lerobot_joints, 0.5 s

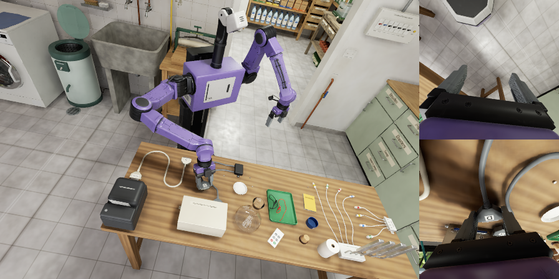R joints 103 63 67 107 -83 -76 75, 556 -304 877, 34 -4 -94, 11 99 0, 53. L joints 169 -9 -8 129 29 -50 -5, 391 274 965, 0 0 -100, 0 100 0, 94. Torso joints 707. Base. Camera 980 -683 1790, -54 44 -72, 49 86 16
{"right_j1.pos": 103.1, "right_j2.pos": 63.3, "right_j3.pos": 66.6, "right_j4.pos": 106.9, "right_j5.pos": -82.7, "right_j6.pos": -76.1, "right_j7.pos": 75.0, "right_grip.pos": 57, "left_j1.pos": 169.5, "left_j2.pos": -9.4, "left_j3.pos": -8.4, "left_j4.pos": 128.8, "left_j5.pos": 28.9, "left_j6.pos": -50.2, "left_j7.pos": -5.1, "left_grip.pos": 100, "t1.pos": 706.7, "forward.pos": 0.0, "left.pos": 0.0, "turn_left.pos": 0.0}

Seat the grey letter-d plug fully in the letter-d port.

{"right_j1.pos": 105.9, "right_j2.pos": 47.5, "right_j3.pos": 65.8, "right_j4.pos": 90.9, "right_j5.pos": -74.3, "right_j6.pos": -86.7, "right_j7.pos": 104.1, "right_grip.pos": 46, "left_j1.pos": 169.8, "left_j2.pos": -9.5, "left_j3.pos": -8.4, "left_j4.pos": 128.8, "left_j5.pos": 29.0, "left_j6.pos": -50.6, "left_j7.pos": -4.9, "left_grip.pos": 100, "t1.pos": 705.0, "forward.pos": -0.3, "left.pos": 0.0, "turn_left.pos": 0.0}
